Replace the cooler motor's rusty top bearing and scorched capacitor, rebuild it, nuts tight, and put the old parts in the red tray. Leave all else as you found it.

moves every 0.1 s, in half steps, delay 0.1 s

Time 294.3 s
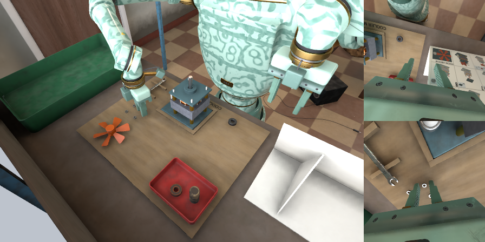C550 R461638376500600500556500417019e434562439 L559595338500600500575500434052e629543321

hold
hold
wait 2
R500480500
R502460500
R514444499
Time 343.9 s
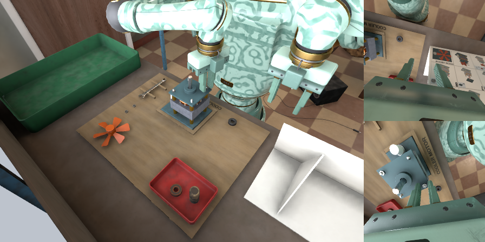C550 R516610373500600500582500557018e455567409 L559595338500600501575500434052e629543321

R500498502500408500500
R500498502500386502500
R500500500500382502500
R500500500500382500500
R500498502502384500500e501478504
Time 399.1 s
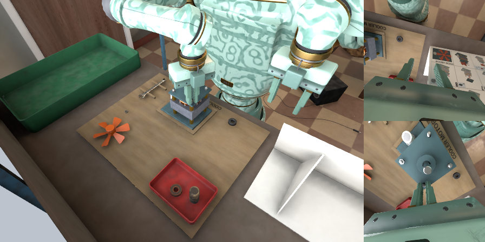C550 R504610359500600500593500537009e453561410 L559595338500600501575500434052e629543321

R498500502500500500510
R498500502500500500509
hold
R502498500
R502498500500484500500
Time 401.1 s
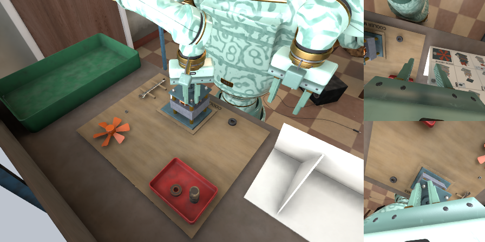C550 R503610359500600500406500465018e456546413 L559595338500600500575500434052e629543321

R500500500500384500500
R500500502500382502500
R500498502500382502500
R502498502500382500500
R500500500500382500500
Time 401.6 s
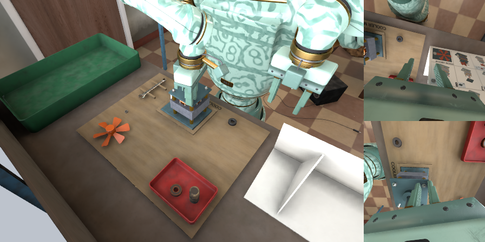C550 R503610359500600500477500403018e457542413 L559595338500600501575500434052e629543321

R500500500500382500500
R500498500500382500500
R500498500500382500500
R500500502500398500500
R500500502500440502500
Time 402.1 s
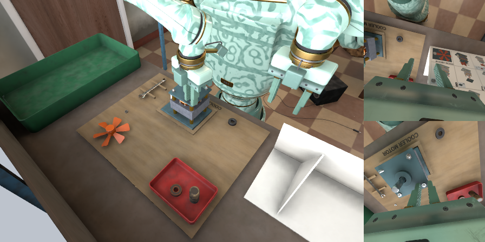C550 R503610359500600500576500435018e457541413 L559595338500600501575500434052e629543321

hold
hold
R502498500500500500482
hold
hold
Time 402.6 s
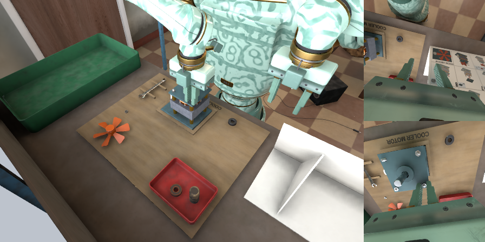C550 R503610359499600500579500439009e458540413 L559595338500600500575500434052e629543321

hold
R500498502500502500500
R500498502500536500500
R500498502500582498500
R500498502500610498500
R502500500500616500500
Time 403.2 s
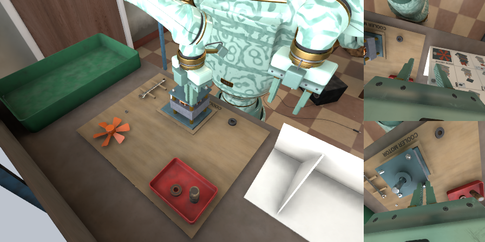C550 R503610359500600500529500404009e457541413 L559595338500600500575500434052e629543321

R502500500500618500500
R502500500500618498500e494514499
R502500500498618498500
R502500498498618500500
R502500498498618500500
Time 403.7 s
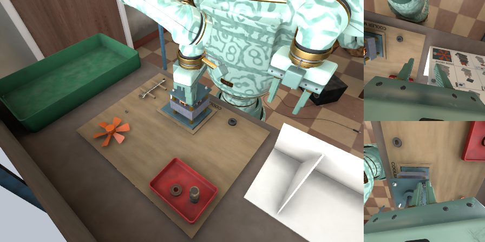C550 R503610360500600501437500423009e457543413 L559595338500600500575500434052e629543321

R501500496498618498500
R501500496498616498500
R499500496498618500500e493522497
R499500496498618500500
R499500496498618500500
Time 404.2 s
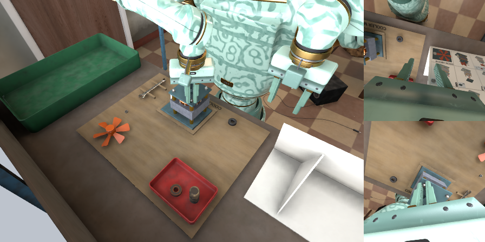C550 R504610360500600501402500520009e455548412 L559595338500600500575500434052e629543321

R497500494498618500500
R497500494498618500500
R497500496498618500500
R495500497498618500500
R495500497498618500500
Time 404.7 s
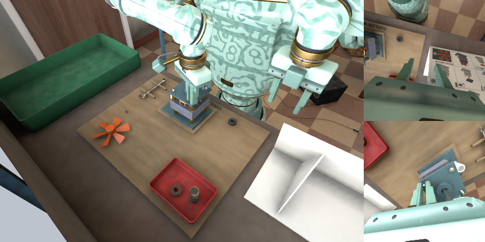C550 R504610359500600500473500596009e454552412 L559595338500600501575500434052e629543321

R495500497500618500500
R496500499500618500500
R496500499500618500500
R496500499500618502500
R496500501500616502500
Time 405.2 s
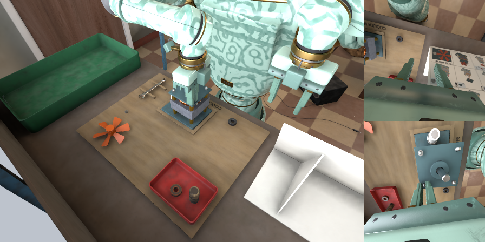C550 R504610359500600500573500569009e454558411 L559595338500600501575500434052e629543321

R496500501500584500500
R496500501500538500500
hold
hold
R500500500500500500500
hold
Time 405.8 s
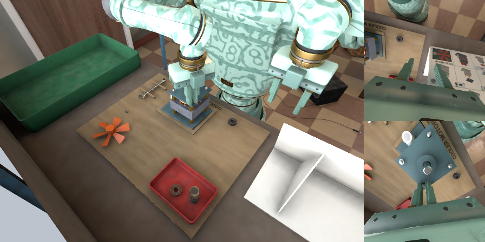C550 R504610359500600500593500536009e453560411 L559595338500600500575500434052e629543321

hold
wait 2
R498500502500500500510
R500500502500500500509
hold
R500498500
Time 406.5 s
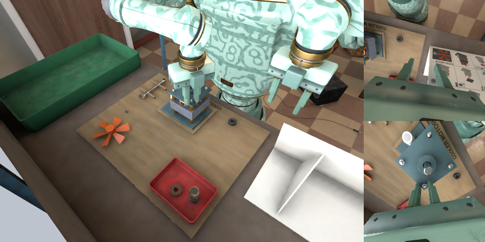C550 R504611359500600500593500536018e453560411 L559595338500600501575500434052e629543321

R500498500500472500500
R498498502500426500500
R498500502500394500500
R500498502498384500500
R500498500498382500500
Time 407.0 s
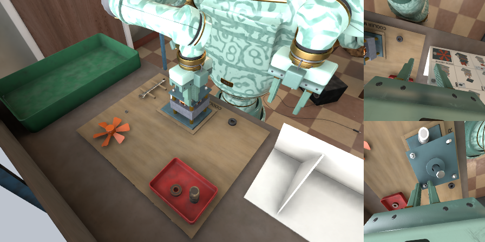C550 R503611359500600500559500581018e453556411 L559595338500600500575500434052e629543321

R500498500500382502500
R500500500500384502500
R500500502500382500500
R500498502500382500500
R500498502500382500500
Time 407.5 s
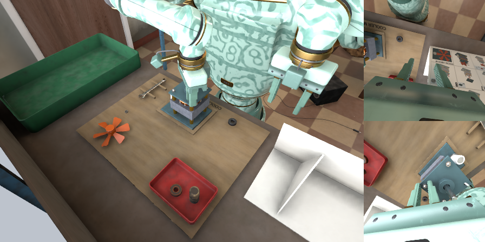C550 R503610359500600500446500584018e455550412 L559595338500600501575500434052e629543321

R502498502500382500500
R500500500500382500500
R500500500500382500500
R500498500500382500500
R500498502500382500500
